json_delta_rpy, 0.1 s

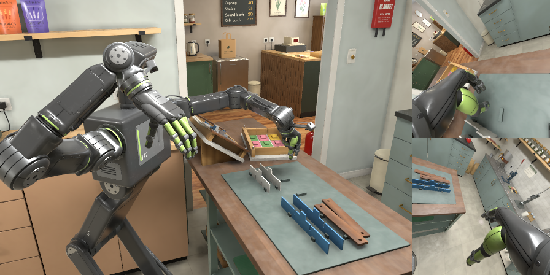R 360 -299 396, 0 1 -100, 100 0 0, 96, tips 15 -12 123, 21 106 124, 4 106 125, -13 107 122, -28 104 102. L 541 375 122, -1 3 -100, -16 -99 -3, 26, tips 16 -26 124, 23 -67 126, 6 -67 125, -10 -40 66, -22 -39 60. Base. Camera 724 -896 687, -39 85 -36, 91 40 -3

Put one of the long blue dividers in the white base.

{"left": {"position": {"x": 9.0, "y": -21.5, "z": 0.3}, "rotation": {"roll": -0.2, "pitch": 0.2, "yaw": -2.8}}}
